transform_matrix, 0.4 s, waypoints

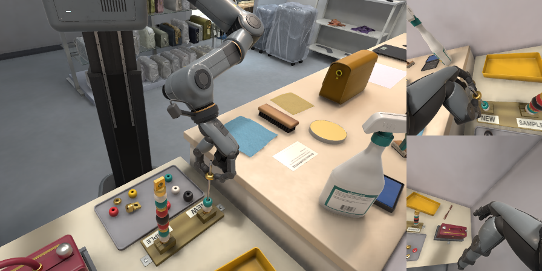R 549 -130 551, 0 0 -100, 100 0 0, 96, tips 17 -13 122, 29 106 123, 6 107 125, -18 107 121. L 579 236 163, 13 -24 -96, -59 -80 12, 7, tips 17 -29 108, 25 -60 109, 6 -44 67, -13 -42 60. Base. Camera 977 97 606, -76 22 -61, 24 97 4
right matrix: -0.001 1.000 -0.001 0.549 1.000 0.001 0.000 -0.130 0.000 -0.001 -1.000 0.551; gripper: 0.096; thumb: 0.017 -0.013 0.122; index: 0.029 0.106 0.123; middle: 0.006 0.107 0.125; ring: -0.018 0.107 0.121
left matrix: 0.798 -0.588 0.134 0.579 -0.548 -0.800 -0.243 0.236 0.251 0.121 -0.961 0.163; gripper: 0.007; thumb: 0.017 -0.029 0.108; index: 0.025 -0.060 0.109; middle: 0.006 -0.044 0.067; ring: -0.013 -0.042 0.060
base: 0.000 0.000 0.000

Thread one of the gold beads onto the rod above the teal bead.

left matrix: 0.796 -0.584 0.160 0.579 -0.534 -0.802 -0.269 0.236 0.285 0.128 -0.950 0.099; gripper: 0.000; thumb: 0.018 -0.032 0.106; index: 0.025 -0.057 0.107; middle: 0.006 -0.044 0.068; ring: -0.013 -0.042 0.059
